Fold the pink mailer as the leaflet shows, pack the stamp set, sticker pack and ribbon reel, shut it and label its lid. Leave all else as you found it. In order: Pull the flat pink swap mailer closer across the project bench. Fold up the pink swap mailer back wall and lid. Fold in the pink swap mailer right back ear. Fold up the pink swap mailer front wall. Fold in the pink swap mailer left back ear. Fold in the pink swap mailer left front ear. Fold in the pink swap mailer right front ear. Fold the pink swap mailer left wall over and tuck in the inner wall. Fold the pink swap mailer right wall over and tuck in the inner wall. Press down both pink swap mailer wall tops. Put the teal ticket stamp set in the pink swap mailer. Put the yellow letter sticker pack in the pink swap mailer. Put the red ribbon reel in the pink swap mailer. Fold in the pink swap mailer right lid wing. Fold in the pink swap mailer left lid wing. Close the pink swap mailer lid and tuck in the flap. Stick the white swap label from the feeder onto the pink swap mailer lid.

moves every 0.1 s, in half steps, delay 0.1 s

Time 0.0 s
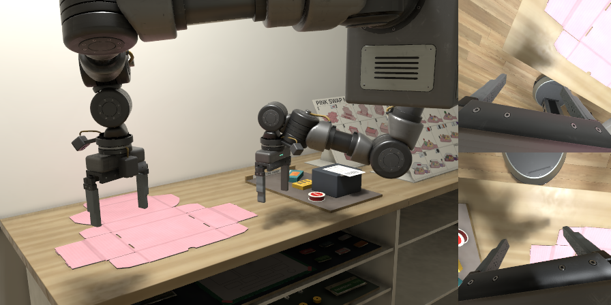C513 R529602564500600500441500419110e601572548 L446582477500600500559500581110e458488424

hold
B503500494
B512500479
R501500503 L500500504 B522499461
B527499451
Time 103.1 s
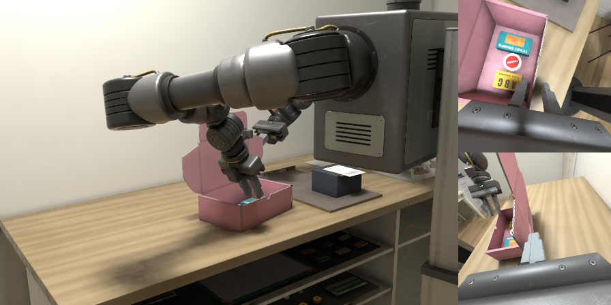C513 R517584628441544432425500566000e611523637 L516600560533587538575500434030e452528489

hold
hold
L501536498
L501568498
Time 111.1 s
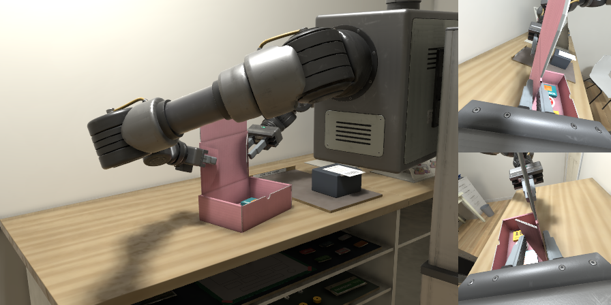C513 R512584609440544433425500567049e613525637 L487581584562534571576500434009e450542472

R557500541 L501500498502500504500
R562500560 L514502488515500518500
R560490568501500498500 L526506476529500534500
R529440550510500494500 L533510468535500542500e496514451
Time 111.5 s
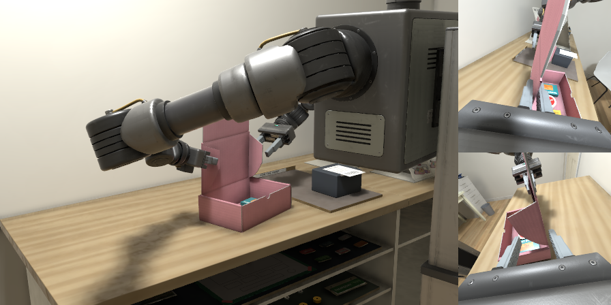C513 R524584620440544433426500567056e622522638 L490582582558534574575515435009e450543467

R490390513521502492500 L532514470536502540500e500516458
R460380453528502489500 L529518471536502540500
R452406404529502487500 L526520471536502540500
R451438375529502487500 L525524473536500540500
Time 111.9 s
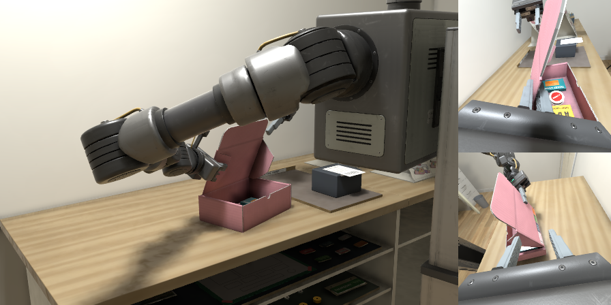C513 R519563613443559443426494568056e622506639 L496585577549529582565551444009e450547459

R454464370528502489500e437440488 L525526478533500538500
R461488374528502489500 L515518486521500524500
R464500381528502489500 L506508494
R470508394528502489500
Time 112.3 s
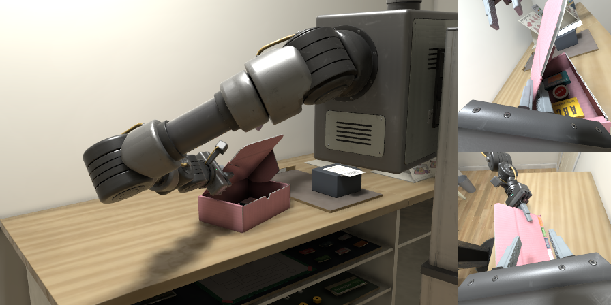C513 R511559588448573457427487567056e607495635 L499588574544524587554570453009e452552455

R479516411525502489500
R501528433516502493500
R522538455507500497500
R533546473
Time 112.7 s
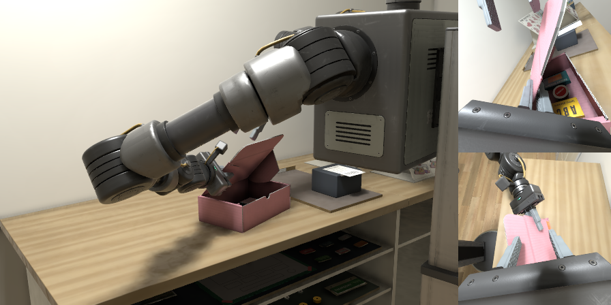C513 R510564573451581467427483566056e593492631 L499588573544524586554570453009e452552455

R530550481
R519558488
R507562497e493540503
R493560508
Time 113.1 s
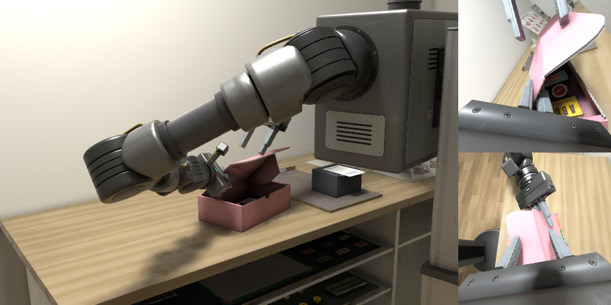C513 R514574570451580466427483566056e593499632 L499589573544525586553570453009e452552455

R485552514502500501497
R482542519
R481534521 L503496499503500499500
R488532512509500508500 L508504495509502508500
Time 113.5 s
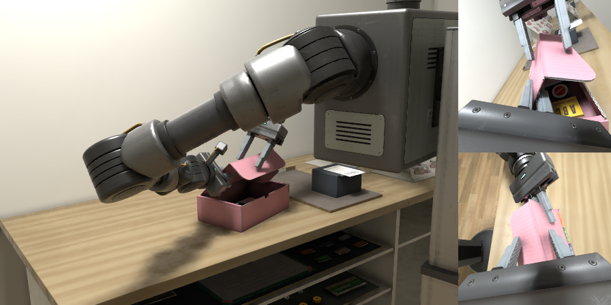C513 R511583573451580466427483566054e592506632 L498588574543525587554570453009e452552455

R499532502516500516497 L512512491516502516500
R508528495520500521500 L514514488519502518500
R509524496517502519500 L513514489518502517500
R505516499512502512500 L510510492
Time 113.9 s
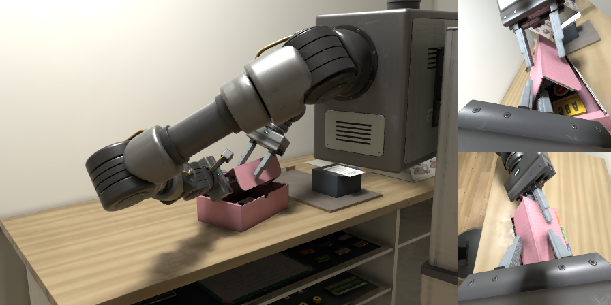C513 R512588572442577475430467563052e593512632 L500591572541520589544581462009e454556453

hold
hold
hold
L504500498
R497504501505496508500 L504502498503502502500e506494501
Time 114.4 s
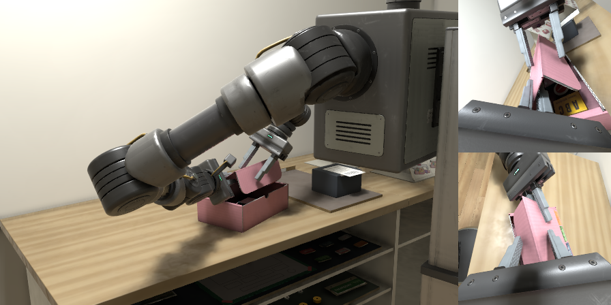C513 R512589572440577477430465562052e593513632 L500591572541519589543582463008e455557453

R495508492513486517500 L507504497504502505500
R493512489519484523500 L508506495507502509500
R491518492520490526500 L509510496507500509500
R489512498515498521500 L507508497506500506500
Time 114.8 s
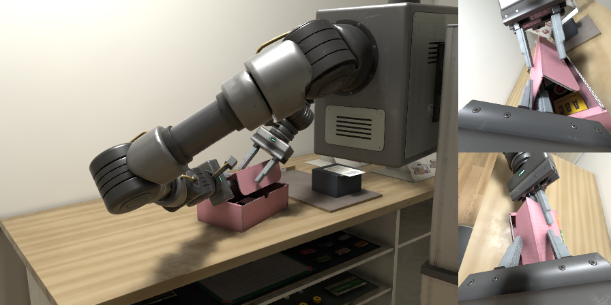C513 R512590570434572478430452553052e595519632 L501592572540518590540585466008e456557452

R492506502509502512500 L507506497502502504500
L505502499
hold
hold
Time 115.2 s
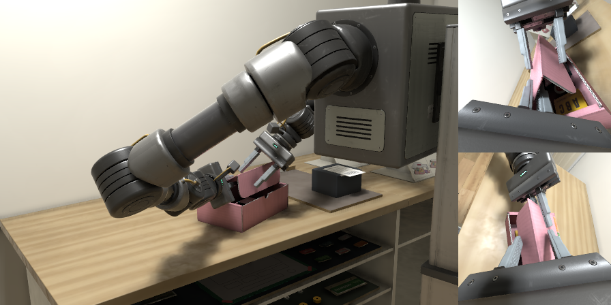C513 R511592570429569482434445550052e596523632 L501593571539517590538587468008e456557452

R497508501503500507500 L509508496505502508500
R498514499505500508500 L510516494511502516500
R500520500507500509500 L513522494514502520500
R500516500505500508500 L511522493513502517500
R501516503 L511520493511502516500
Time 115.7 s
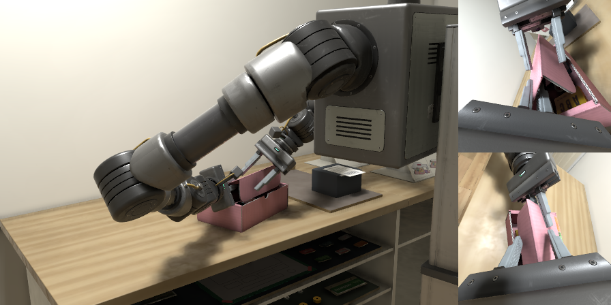C513 R512595569427566484435441548052e598529632 L502595571538514592529592474009e458560452

R501512503499500502508 L510520494510502515500
R505508499497500498500 L508516495506502510500
R510502494494500494500 L506510494502502504510
R510500494496500495500 L505506496499502502508
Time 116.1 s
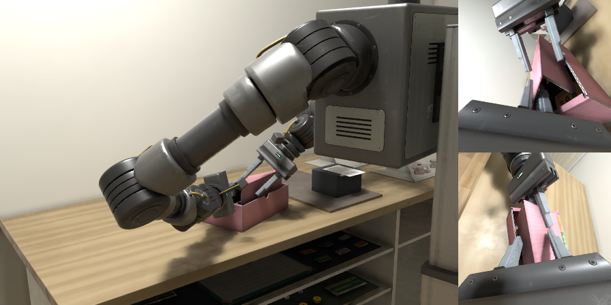C513 R513597568427567483435442549059e599530632 L503598570537511592521596480009e460562452

hold
hold
L499500495
L490498473500500500500
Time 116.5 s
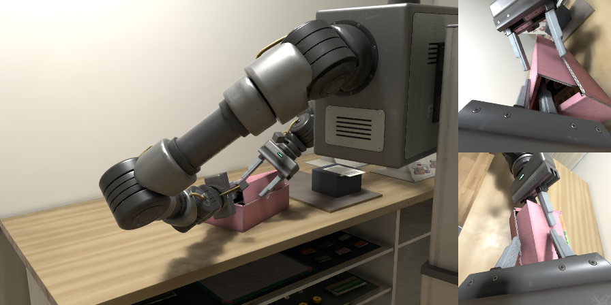C513 R514597568429568482434444550060e599530632 L503598570537512592521596479017e459562451

L479494446
L468492418
R498498499499500497500 L460488404497500498491
R501502498491500488500 L457484421475502487491e470430433
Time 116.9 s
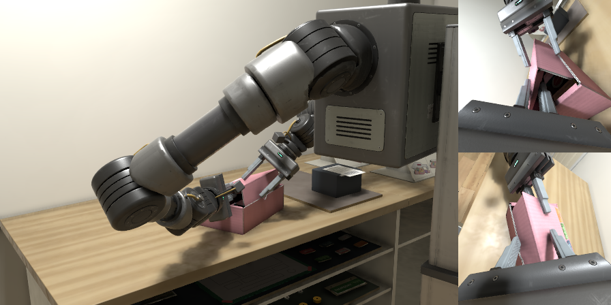C513 R514597568429568482434444550061e599529632 L498597558537512592521596479017e457557438

R505504496483500478500 L455480447452502476483
R507508497478500471500 L452478467437504469500
R507508497476500467500 L453480474433504467500
R505508499475500464500e470458496 L451476480433504467500
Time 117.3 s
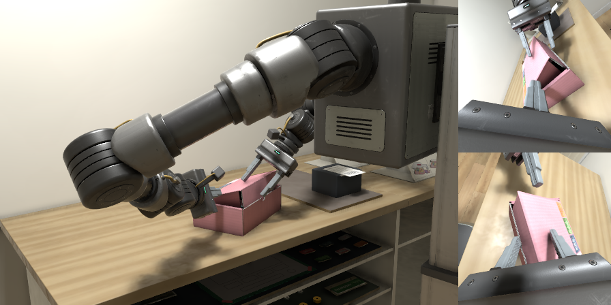C513 R515598567439575473427461555060e594522632 L489593547542534584535579450000e450539433

R505508496476500467500 L452474487431502468500
R504512498478500471500 L456476499432502469500
R503516499480500474500 L461476511432504469500
R502518501484500476500 L467478520431504468500e484438616
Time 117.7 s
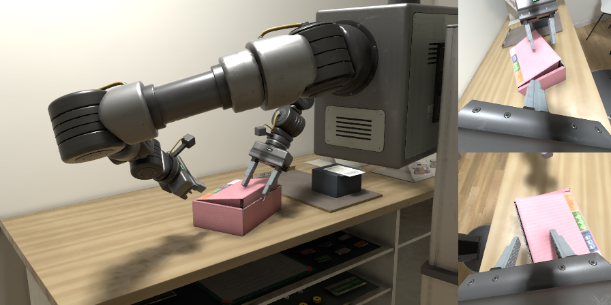C513 R516599567455581462421484560061e591518631 L481589545552555565547545424000e445529440

R500518500487500483500 L477480523436502471500
R500516500 L487486518456502481500
R500512500498500496500
hold
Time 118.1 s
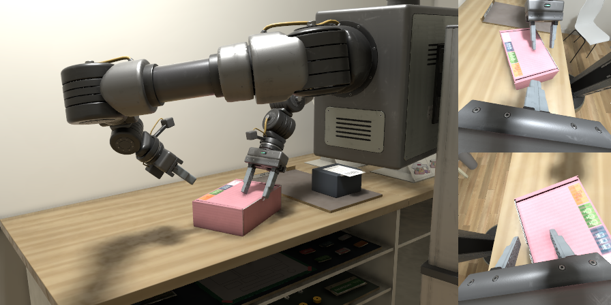C513 R516603567465581454420500560060e588520629 L476585549566566538550500413000e443519462

hold
hold
hold
hold
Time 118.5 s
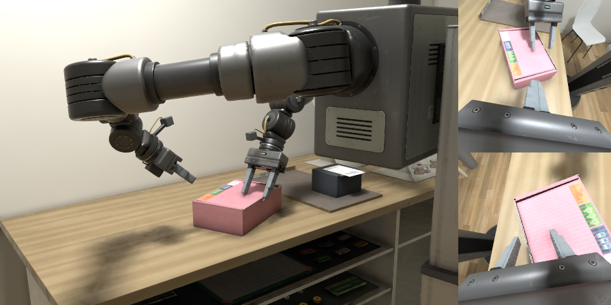C513 R516603567465582454420500560060e588520629 L476585548566566537550500413000e443519462

hold
R500476500
R505444508503502499516
R529416545519506500500
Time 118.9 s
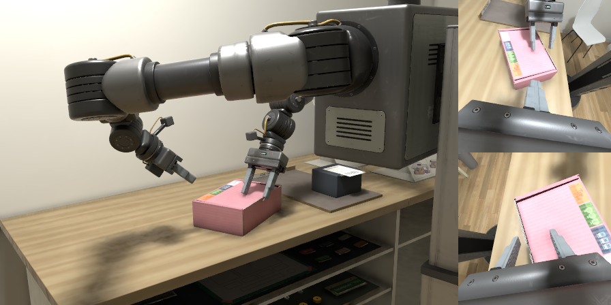C513 R516600567465582454420500560060e588516630 L476585548566566537550500413000e443519462

R562410588539510497500e549386523
R585424616548512498500e567384521
R592448623549514499500
R593474621549516499500
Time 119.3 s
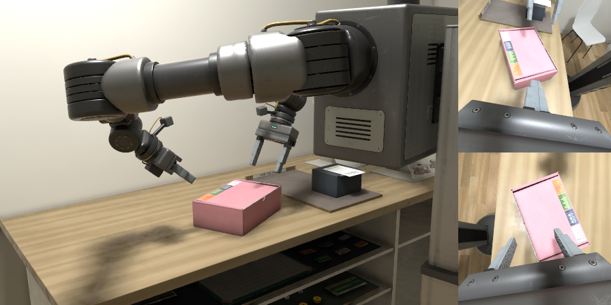C513 R528584584463591479425485564076e601496634 L476585548566566537550500413000e443519462

R592488620549516499500
R586502614551514500500e547476507
R579512605548514501500e538490506
R567522594543512502500e533512508
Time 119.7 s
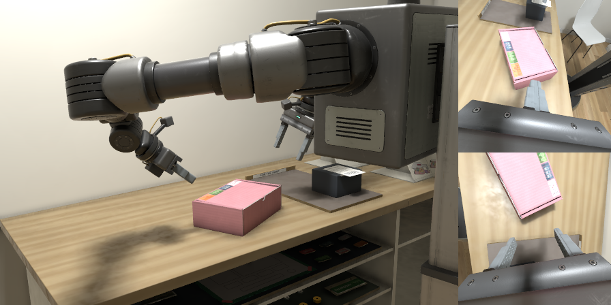C513 R546582608463592514432462563076e612490636 L476585549566566537550500413000e443518462

R554528577531510502500e530528508
R532522547519506500500e518520506
R514510520507502500500e508508502
hold
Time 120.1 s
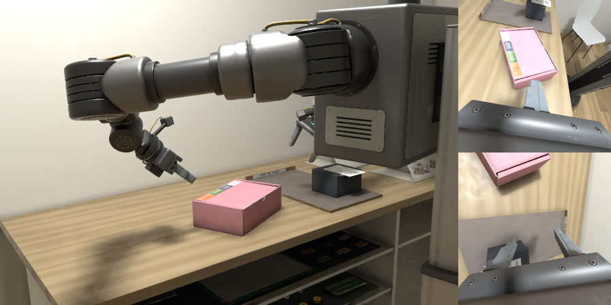C513 R556587621463587533436450558076e617494638 L476585549565566537550500413000e443519462

L499500497
hold
B497500495
B488500481
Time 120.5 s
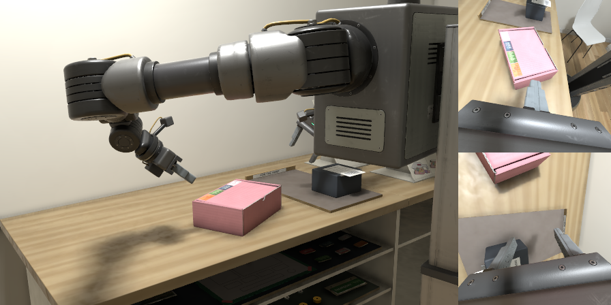C513 R555586621463587533436450558076e618494637 L476585548566566537550500413000e443519462

R504500500 B476501463
L509496501 B466501452
B463501452
R505496496502500501500 L505496496 B465501454
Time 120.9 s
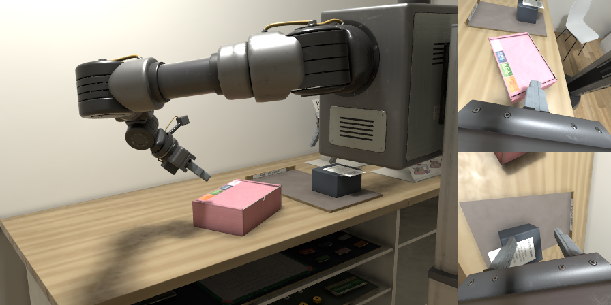C513 R580587617467587537444450566076e648494623 L492585556570566529538500408000e450519475

B474500464
B486500482
R489504503 L491506504
R491504504 L492504502
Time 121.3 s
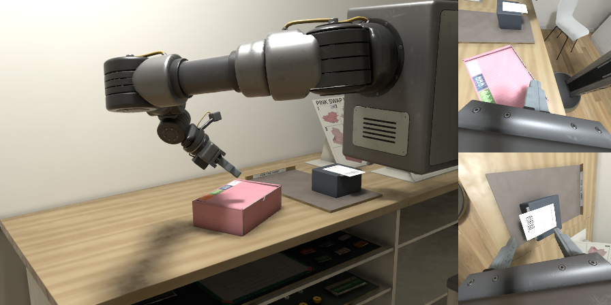C513 R599586610470586541450449570076e661494614 L505585556572566523530500405000e454519479

hold
hold
hold
hold
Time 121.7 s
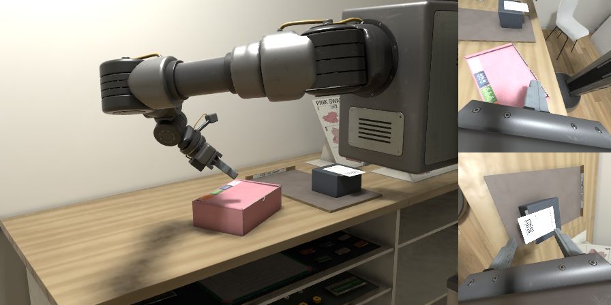C513 R597587611471587541449450570076e661494614 L504585557572566523530500405000e454519479

hold
hold
hold
hold
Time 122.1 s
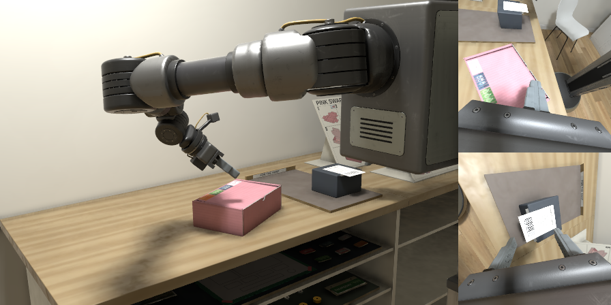C513 R597587611471587541450450570076e661494614 L504585557572566522530500405000e454519480

R491528515
R477556531
R473574537
R475568534
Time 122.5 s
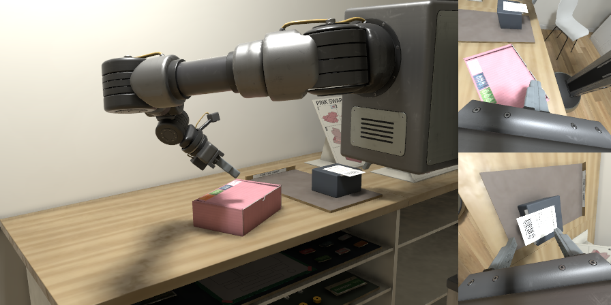C513 R595594615471587541450450570076e660502615 L504585557572566522530500405000e454519480

R483552525
R490528513
R495502504
R497482501500500500492
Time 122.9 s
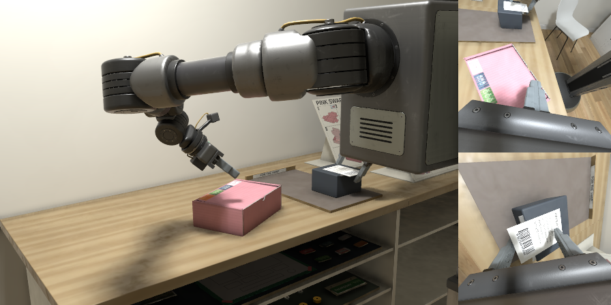C513 R592603619471587541450450570076e660508615 L504585557572566522530500405000e454519480

R501472498
R502474497500500500474
R505482496e501480498
R502488497502500501468
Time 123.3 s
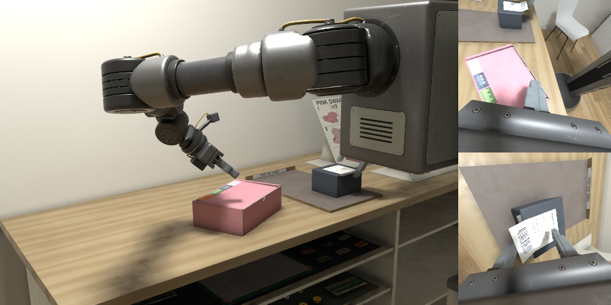C513 R592598618471587541449450570052e660504615 L504585557572566522530500405000e454518480

R503496495500500500500
R504502493500500500472
R505504496
R505508496500500500486
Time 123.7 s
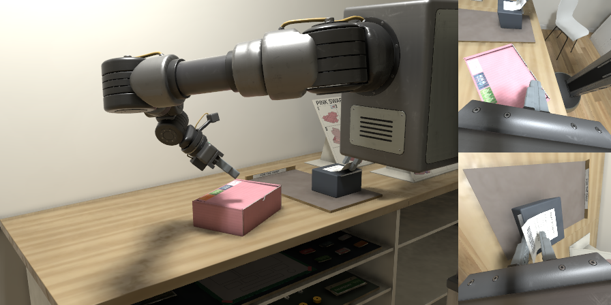C513 R592597618471586541450450570008e660504615 L504585557572566522530500405000e454518480

R505508496
R504506493
hold
R501498498
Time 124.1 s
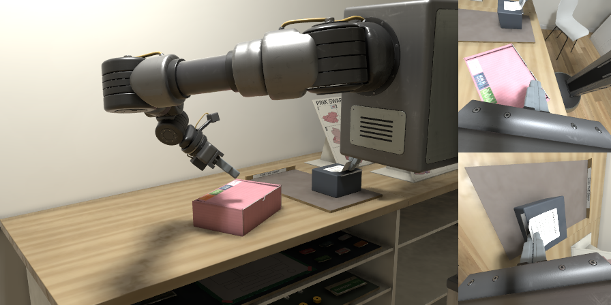C513 R593598617471586541450450570000e660505615 L504585557572566522530500405000e454518480

R498486503
R494470510498500499500
R488454516495500497500
R486444520491500492500
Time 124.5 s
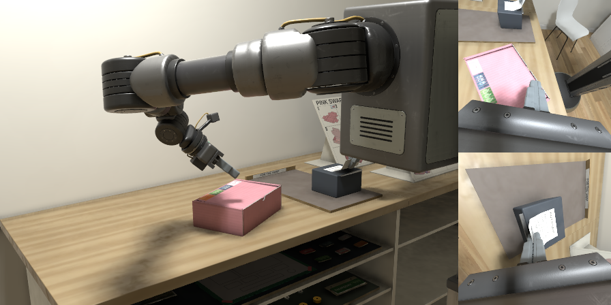C513 R592595618471587540449451571000e660500615 L504585557572566522530500405000e454518480

R483432520486500489500
R482424522482500487500
R487418518482500487500
R493422512484500488500e488436486
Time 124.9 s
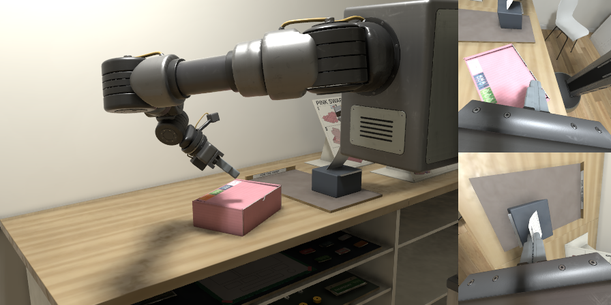C513 R589581622478592531446462575000e658488613 L504585557572566522530500405000e454518480

R497448505491500492500
hold
hold
hold
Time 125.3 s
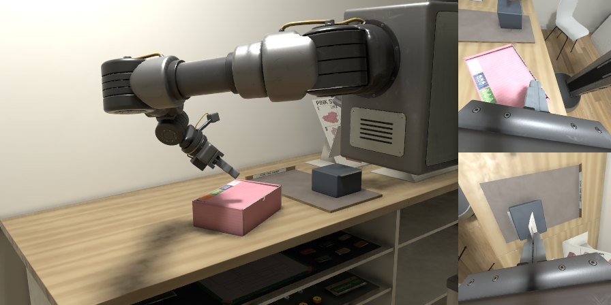C513 R588572623482595525444469577000e657483612 L504585557572566522530500405000e454519480

hold
hold
R447496464502492504500
R396492429504484509500
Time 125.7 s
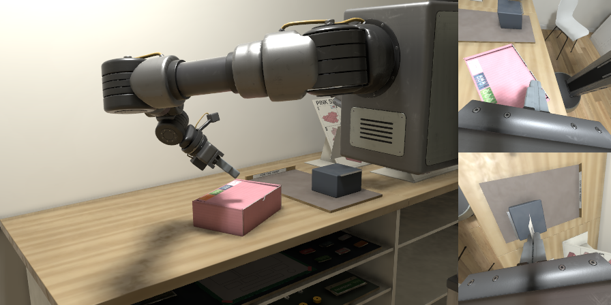C513 R588572623482595526444469577000e654483612 L504585557572566522530500405000e454519480

R363494418507480511500
R356498428507482511500e375498484
R359502439508482510500e374502476
R362504443509482512500e378510469
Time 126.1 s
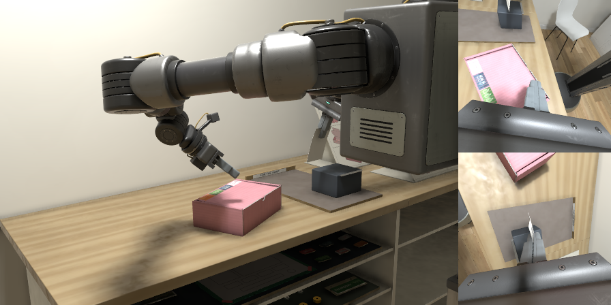C513 R561571608472592527438461568000e629482609 L504585557572566522530500405000e454518480

R370508448509480512500e394516467
R371510451509480512500
R374512453510482511500
R380516452512482512500
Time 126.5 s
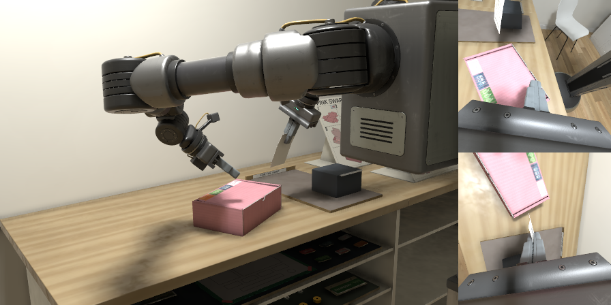C513 R534573598461588528432452556000e608486602 L504585557572566522530500405000e454519480

R389520452512482512500
R402524453512482512500
R420528455508486510500
R440528460508492507500
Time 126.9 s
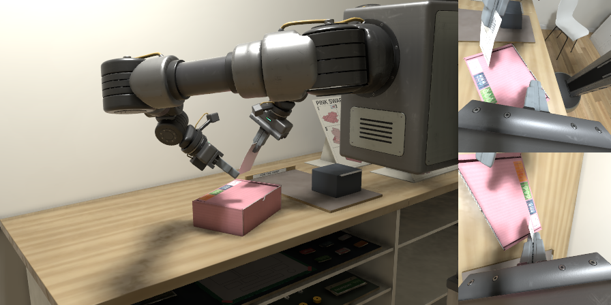C513 R512577588452583529430444544000e593493593 L504585557572566522530500405000e454519480

R467520473
hold
hold
R503500502
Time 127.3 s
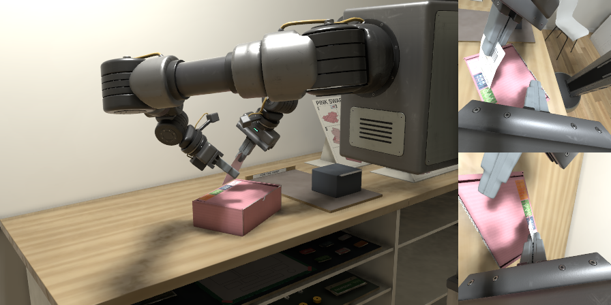C513 R506581583450581530430441541000e588496590 L504585557572566522530500405000e454519480

hold
hold
hold
R499500502
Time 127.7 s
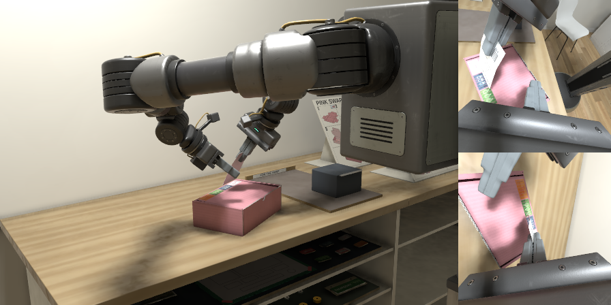C513 R506581583450581530430441541000e588496590 L504585557572566522530500405000e454519480

R501500503
hold
hold
hold
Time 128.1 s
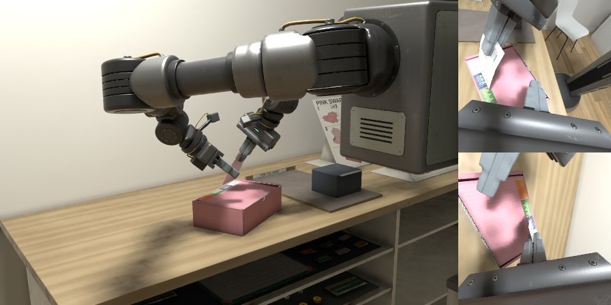C513 R506581583450581530430441541000e589496590 L504585557572566522530500405000e454519480

R503518502
R507538504500498500500 L499500506500498500500
R518546497 L488508539500490500500
R526540488 L478516576500482500500
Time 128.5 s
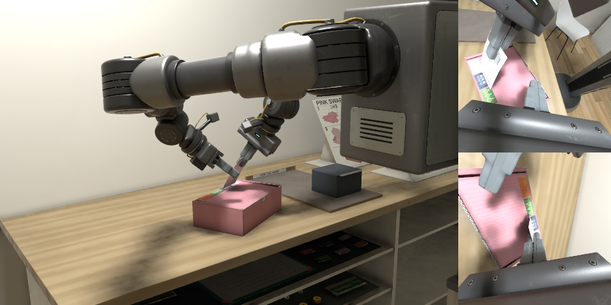C513 R508587584449581530430441540000e589500591 L503586560571566524532500405000e455519481

R528538484 L477524593500478500500
R523540488 L482528592500476500500
R518544490 L491532585500476500500
R512542491 L498534578502476501500
